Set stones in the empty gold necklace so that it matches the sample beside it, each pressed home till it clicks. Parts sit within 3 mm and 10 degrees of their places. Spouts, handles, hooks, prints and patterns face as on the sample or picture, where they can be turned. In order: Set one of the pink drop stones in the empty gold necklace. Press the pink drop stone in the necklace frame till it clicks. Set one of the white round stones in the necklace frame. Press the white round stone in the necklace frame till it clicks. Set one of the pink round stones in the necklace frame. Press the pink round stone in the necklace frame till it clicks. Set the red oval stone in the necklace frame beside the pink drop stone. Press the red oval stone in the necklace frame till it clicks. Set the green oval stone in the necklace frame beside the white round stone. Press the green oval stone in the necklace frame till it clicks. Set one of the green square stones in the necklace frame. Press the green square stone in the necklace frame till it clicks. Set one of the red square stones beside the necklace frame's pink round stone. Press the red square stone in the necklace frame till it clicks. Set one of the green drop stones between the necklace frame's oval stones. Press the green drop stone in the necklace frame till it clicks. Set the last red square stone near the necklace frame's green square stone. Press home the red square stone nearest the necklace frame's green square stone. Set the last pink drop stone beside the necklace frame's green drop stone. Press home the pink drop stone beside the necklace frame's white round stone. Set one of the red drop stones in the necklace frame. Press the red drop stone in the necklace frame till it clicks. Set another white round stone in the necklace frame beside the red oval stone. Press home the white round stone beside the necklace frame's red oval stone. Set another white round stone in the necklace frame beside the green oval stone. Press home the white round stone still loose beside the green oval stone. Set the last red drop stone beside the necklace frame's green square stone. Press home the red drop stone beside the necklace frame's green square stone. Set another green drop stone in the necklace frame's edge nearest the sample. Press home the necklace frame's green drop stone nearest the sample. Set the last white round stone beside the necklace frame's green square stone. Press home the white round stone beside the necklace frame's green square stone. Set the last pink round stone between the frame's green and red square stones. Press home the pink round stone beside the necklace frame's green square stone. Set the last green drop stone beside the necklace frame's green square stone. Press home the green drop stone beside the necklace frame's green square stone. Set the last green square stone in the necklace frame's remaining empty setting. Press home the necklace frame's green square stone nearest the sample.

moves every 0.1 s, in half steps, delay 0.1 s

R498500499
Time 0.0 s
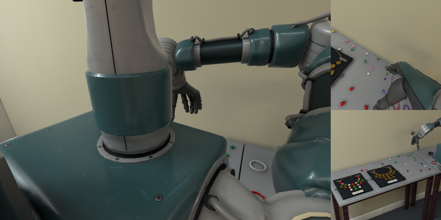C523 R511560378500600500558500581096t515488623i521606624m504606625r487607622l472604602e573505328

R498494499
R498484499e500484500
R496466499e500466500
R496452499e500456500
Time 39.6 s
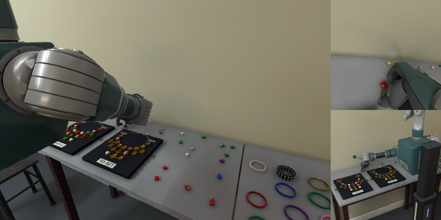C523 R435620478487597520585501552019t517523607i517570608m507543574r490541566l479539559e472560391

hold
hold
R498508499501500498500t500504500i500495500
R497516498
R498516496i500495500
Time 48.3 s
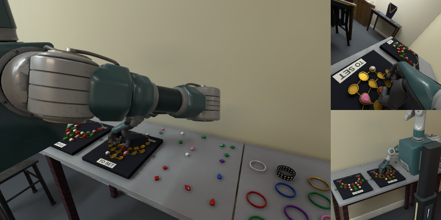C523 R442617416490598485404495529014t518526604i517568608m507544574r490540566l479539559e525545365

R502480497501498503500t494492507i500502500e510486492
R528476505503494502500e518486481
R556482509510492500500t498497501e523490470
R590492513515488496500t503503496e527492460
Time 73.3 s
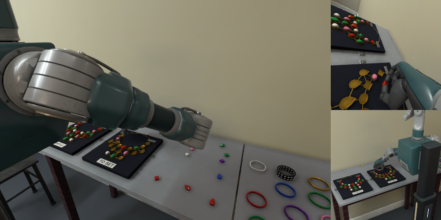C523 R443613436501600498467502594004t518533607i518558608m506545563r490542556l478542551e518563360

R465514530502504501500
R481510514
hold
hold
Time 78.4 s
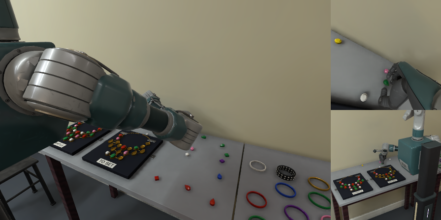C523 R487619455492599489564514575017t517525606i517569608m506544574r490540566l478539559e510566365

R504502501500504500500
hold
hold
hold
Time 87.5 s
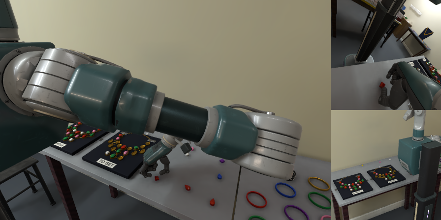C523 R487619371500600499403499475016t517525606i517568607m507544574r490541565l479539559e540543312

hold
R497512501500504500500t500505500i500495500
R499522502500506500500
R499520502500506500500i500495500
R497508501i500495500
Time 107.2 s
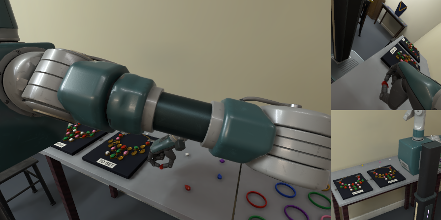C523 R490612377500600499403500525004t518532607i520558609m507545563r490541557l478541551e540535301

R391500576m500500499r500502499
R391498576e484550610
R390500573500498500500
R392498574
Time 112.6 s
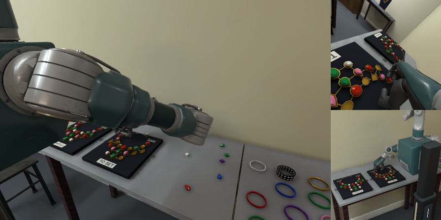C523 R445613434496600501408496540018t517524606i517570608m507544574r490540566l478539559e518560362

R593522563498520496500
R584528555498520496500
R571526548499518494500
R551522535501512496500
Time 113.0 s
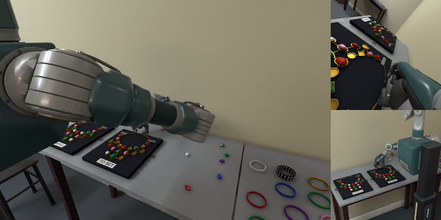C523 R464617446499600500415499553018t517524606i517570608m507544574r490540566l478539559e519558362

R533516522499508497500
R515508510
R505502503
hold
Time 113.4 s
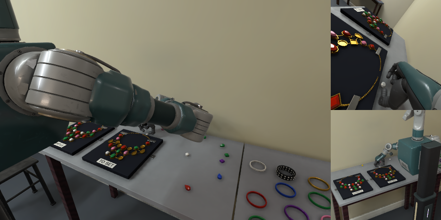C523 R471620451500600499418500557018t517524606i517570608m507544574r490540566l478539559e518559364

hold
R498510496501512498500t500503500i500497500
R498518496501520498500t501505500i501495500
R498516496500516500500i501495500
R498506499i501495500
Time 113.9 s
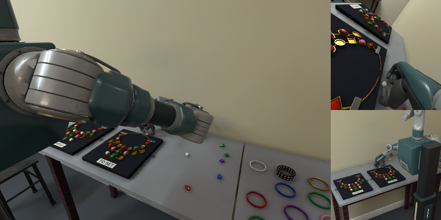C523 R471622450501600499422501562014t517526606i517567608m507544574r490540566l478539559e518560362

Rt500502500i500495500
R497502498i500495500
Rt500503500i500495500
Rt500503500i500495500
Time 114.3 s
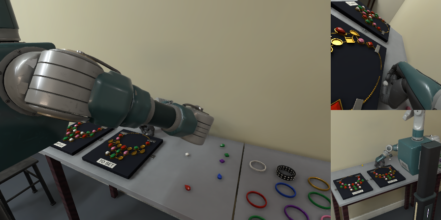C523 R471623450500600499424501565007t517530607i518561608m507544574r490540566l478539559e518560362

Rt500504500i500495500
Rt500501499i500498499
R498498499t501503497i501496497m500500498r500500498l501500499
R498486499t501506496i501494495m500500497r500500497l501500497
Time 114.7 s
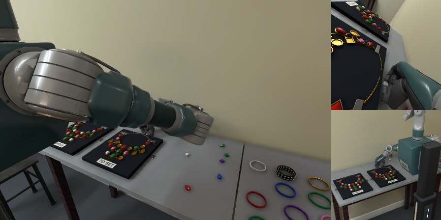C523 R471623450500600499424500564005t517531607i518558609m507544574r490540566l478539559e518560362

R495470497500502500500i501494496m500500497
R481460482500510500500t500505497m500500497r500500497l501500497e520480489
R461462461500520500500t500503498i501495498m500500497r500500497
R440470440501530498500t500501498i501497498m500500497l500500498
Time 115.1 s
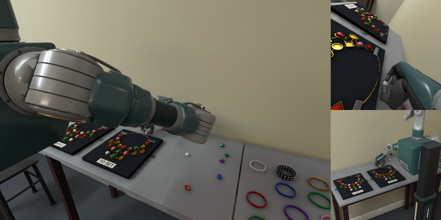C523 R469619449500600499425501566005t518532607i518559608m507544571r490540563l479539556e520558361

R425478422500538500500i501496498m500500497r500500497l500500498
R415482415500542500500t500502498i501495498m500500497l500501498
R416486417499544502500t500503498m500500497r500501498
R422494426500540500500t500504498i501494497m500500497r500501498l500501498
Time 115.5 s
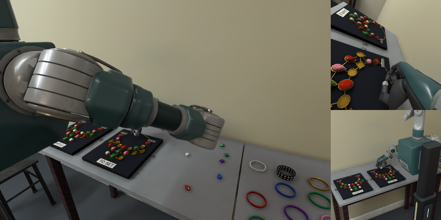C523 R456613435501600500443501582005t518532606i519559608m507544567r490540559l479540554e524560354

R436504435500536500500m500501498
R452510453500526500500t500504497i501493496m500501498r499501498
R468512469500518500500l500501499
R482508483
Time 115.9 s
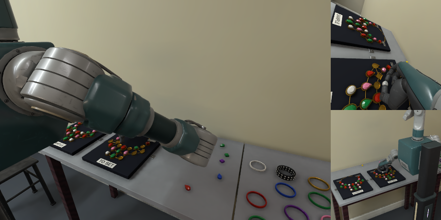C523 R443613422500600500465500594005t518532607i518559608m507545563r490541557l479541552e518570349

Rt500502498i501495498r500501499
Rt500501498i501497498m500500501r500501500l500500501
Rm500499502r500500501
Rm500499503r500500502l501499502
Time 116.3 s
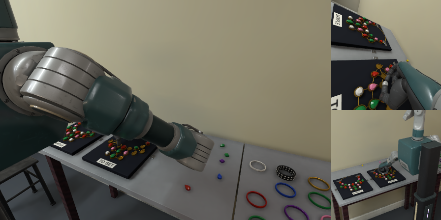C523 R441614420500600500469500595005t518532607i519559608m507545563r490542556l478542551e516572349

R499506502
R500512500
R500516500
R498512499
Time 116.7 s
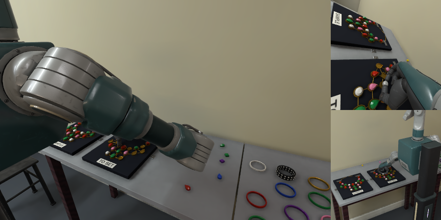C523 R441616420500600500469500595005t518532606i519559608m507544566r490542558l479541553e516572349

hold
hold
hold
R497502501t500501500i500498500
Rt500500501i500499500
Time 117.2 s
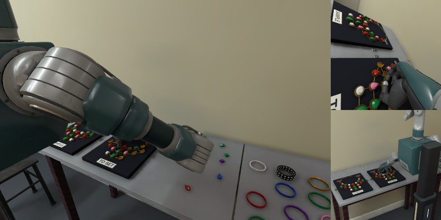C523 R441617420500600500469500595005t518532606i519559608m507544566r490542559l479541553e516573348

R498502499t500499500i500501500
Rt500498500i500503500
Rt500497499i500504500
R498498499t500494501i499508500m500500504r500498503l500499502
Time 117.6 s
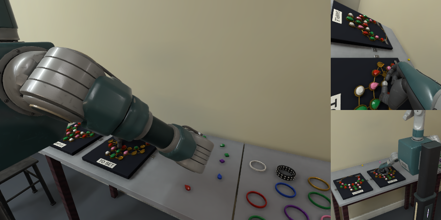C523 R441618420500600500469500595007t518530607i519561608m507544566r490542559l479541553e516573348

R498492499t499496500m500500506l500499504
R497486501502500501500m500500506r500498504
R496484507503500502500m500500504r500499503l500500503
R493488514506500502500i499500500r500500502
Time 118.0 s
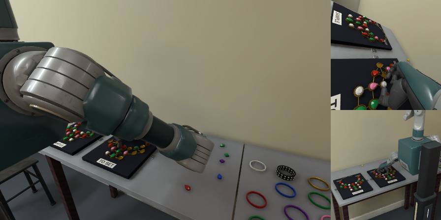C523 R441616420500600501469499595015t517526607i518568608m507544572r490540562l478540557e516573348

R490494522508500503500m500500502r500500502l500500502
R489500524508500503500r500500502
R492506516
R494510505r500501501l501499501
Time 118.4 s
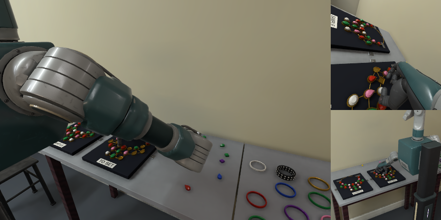C523 R440615425498600505469494595015t517526607i517568608m507544574r490540565l478540559e515573349

R498514499
R499518497
R498520499
R498522499e499502497
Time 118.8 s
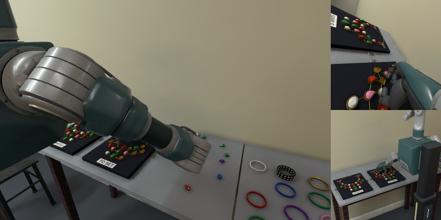C523 R440617425498600506469494595014t517527605i517568608m507544574r490540566l479539560e514574349

R497522501e501502498
Rt501498503
hold
Rt502497505
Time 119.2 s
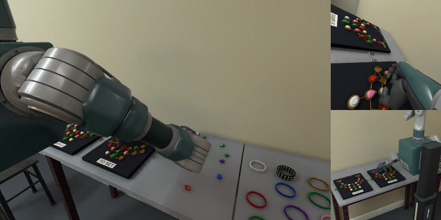C523 R440617424498600505469494595014t516527603i517568608m507544574r490540566l479539560e515574350

R499516502t502495505i500502500
R499496502
R503478499t502494506
R524476492t502495504
R555482484501498498500t500500499
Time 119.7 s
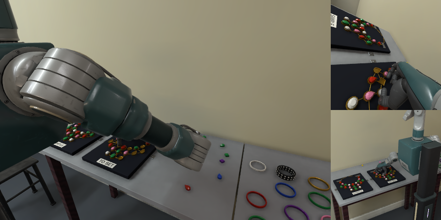C523 R439615425498600505469495595019t518523608i517570608m507544574r490540566l479539560e515573350

R586492476498496499500t499502498
R607496474498496499500t499503498
R617498473498496499500t499502499e568434425
R618500472497494501500
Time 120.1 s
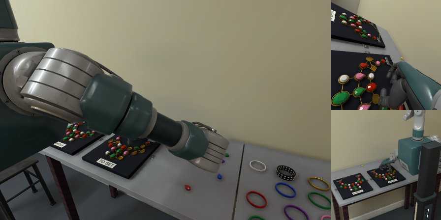C523 R456613421499600504467496594018t517523607i517570608m507544574r490540566l479539560e525566340

R617500473496494499500t500500499
R617500473497496498500
R617500473497496498500
R618502472498494499500
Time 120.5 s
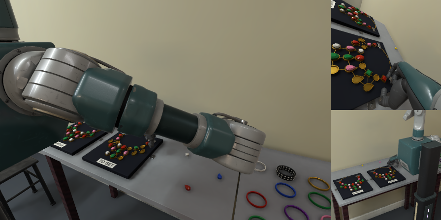C523 R480613415499600502464498593017t517524606i517570608m507544574r490540566l479539560e536552325

R618510472498494499500
R616520472497496498500
R607528474496496499500
R592528478
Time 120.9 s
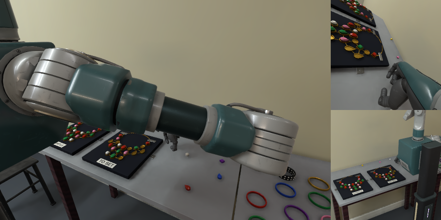C523 R504615410499600500460499592018t517524606i517570608m507544574r490540566l479539560e540542314

R567522483498496499500
R542516488
R519508494
hold
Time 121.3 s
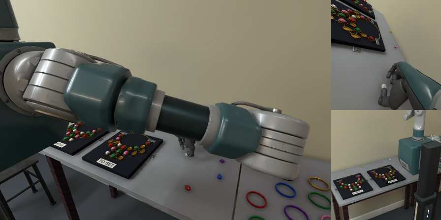C523 R520620406499600499458501591018t517524606i517570608m507544574r490540566l479539560e540541311

hold
hold
hold
R496508499500512500500t500503500i500497500
R496516499501520498500t500505500i500495500
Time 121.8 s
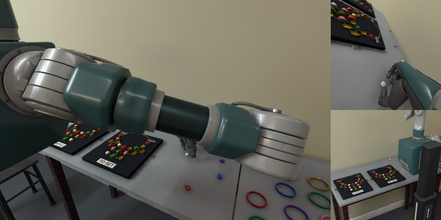C523 R521620406500600499458501591018t517524606i517570608m507544574r490540566l479539560e540541311

R496516499501518498500i500495500
Ri501495500
Ri501495500
R496500499t501502500i501495500
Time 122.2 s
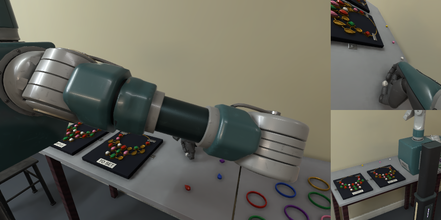C523 R521623406500600499468501595010t517529606i518564608m507544574r490540566l479539560e540541310

Rt500503500i500495500
Rt500503500i500495500
Rt500504500i501495500
Rt500501499i500498498
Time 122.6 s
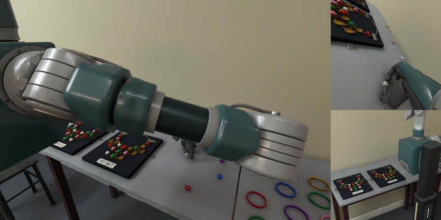C523 R520623406500600499468501595005t517531607i518559609m507544574r490540566l479539560e540541310

R498496499t501503498i501496497m500500498r500500498l500501498
R498486499t501506497i501494496m500500497r500500497l500500497e503490499
R494470498500498500500m500500497r500500497l501500497e505482496
R469462496500494500500t500507497i501492497m500500497r500500497l501500497
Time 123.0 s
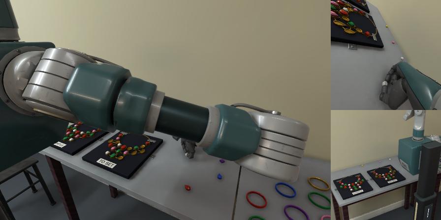C523 R520622406500600499468501595004t518532607i518558608m507544573r490540564l479539558e540541310

R439462490500488500500m500500497r500500497
R404468488500482500500m500500497r500500497l500500498
R382474485500476500500t500507496m500500497r500500497l500500498
R370482484500474500500
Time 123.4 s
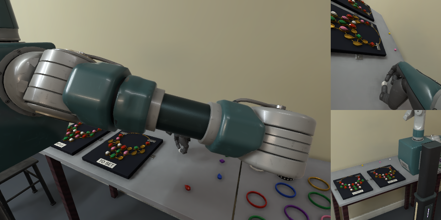C523 R510615404500600499461501592004t518532608i518558609m507544569r490540560l479539555e541539309

R369488483500474500500m500500497r500501497l500501498
R370492482498474499500
R370492482500474500500i502492495m500500497l500501498
R370496482499474502500e487536554
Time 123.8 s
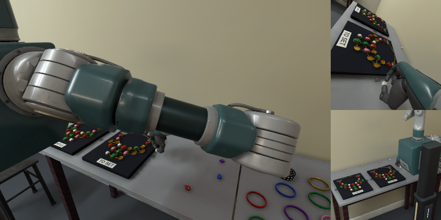C523 R484612401501600499445501583004t518532607i518558609m507544566r491541557l479540553e540544315

R371500483499474502500m500501498r499501499l500501499
R382504485500476500500
R396508485500480500500
R424512487500486500500r500502499
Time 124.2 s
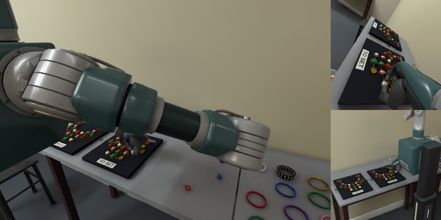C523 R459612398500600499431501572005t518532607i519558609m507545563r490542556l478541551e536552327

R450512492500490500500
R473510496
R489504498
hold
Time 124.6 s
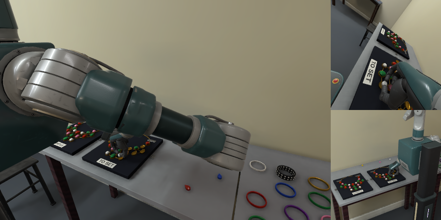C523 R448614396501600499425501567005t518532607i519558609m507545563r490543556l478541551e532559333

hold
R499506502
R499512502
R500514500
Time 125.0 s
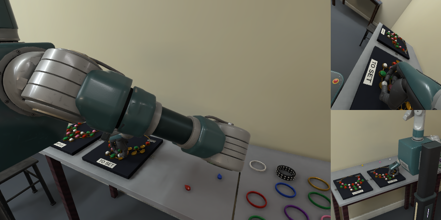C523 R448615396500600499425501567005t518532607i519558609m507545563r490543556l478541551e532559333

R498510499
R498506499
hold
hold
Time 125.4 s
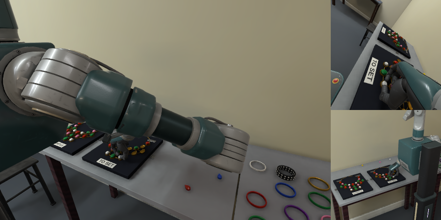C523 R448617397500600499425501567005t518532607i519558609m507545563r490543556l478541551e531559333

R498502499t500505497i501494497
Rt500502499i500498499
Rt500499500i500501500
Rt500498500
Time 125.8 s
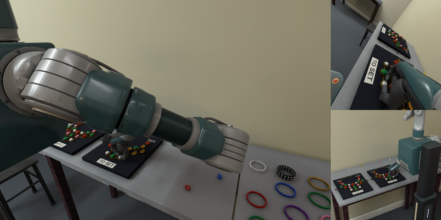C523 R448617397500600499425501567005t518532607i519558609m507545563r490543556l478541551e531560333

Rt500497500i500502500
R497500501502500501500t500497500i500503500
R497494501t500495500i499508500m500499503r500499502l500499501
R496486499502500501500t499495500i498508499m500499507r500496503l501497503
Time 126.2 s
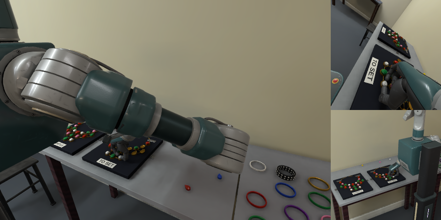C523 R448617397500600500425500567009t518529607i519561609m507545563r490543556l478541551e531560332

R491482503503500502500t499498499m500498507r500499505l501498505
R486486507505500506500m499500506r500499504l500499503
R479494513505500506500m499500505r500500506l500500502
R478500514505500506500r500499505l500500502
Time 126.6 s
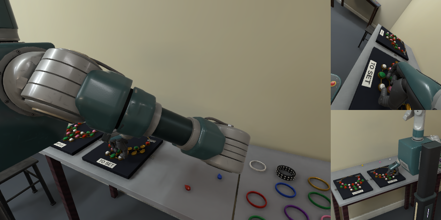C523 R447615398497600502426496567015t517525606i517568608m506543571r490541561l478539555e532559332

R483506510m500500502
R492510504r500500502l501500502
R497514501
R498516499l500500502
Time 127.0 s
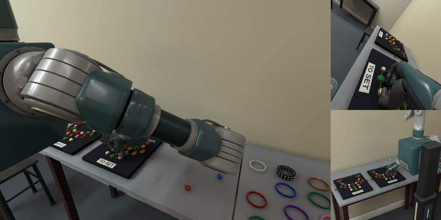C523 R444616400495600504426494567015t517526606i517568608m506543574r490540566l479539558e530561334

R498520499
R498520499
R498520499t500499503
hold
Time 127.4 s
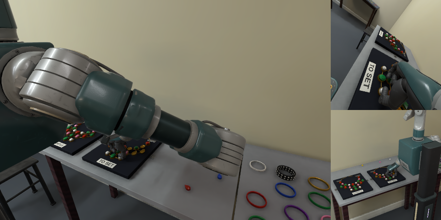C523 R444617400495600504426494567014t517527603i517568608m506543574r490540566l478539559e530562333

Rt500498504
R497518501
R497514501t501495506i500501500
R497496501
R501478498500498500500t501494506
R522474486502488501500
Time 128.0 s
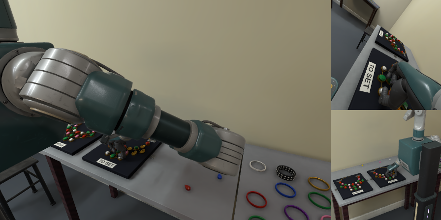C523 R444616400496600504426494567015t517526606i517569608m506543574r490540566l478539559e530562334

R546480471500476500500t500499500
R575494454498464499500t500502498
R592498446498454499500t500503497
R604500443499450497500
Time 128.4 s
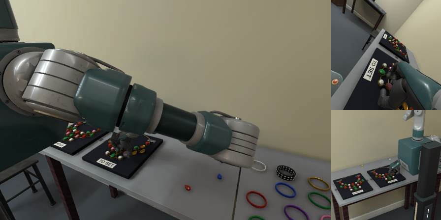C523 R453613395496600503416495555019t517523609i517569608m506543574r490540566l478539559e536552329

R605500441498448496500
R604500440498448496500
R604498440498448499500
R603500437498446499500e505466457
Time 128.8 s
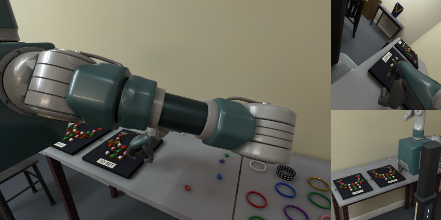C523 R474613383497600501403497523017t518525607i517569608m506543574r490540566l478539559e541539316

R603502437498446496500
R604512440498446496500
R604522440498448496500
R596528444498452496500
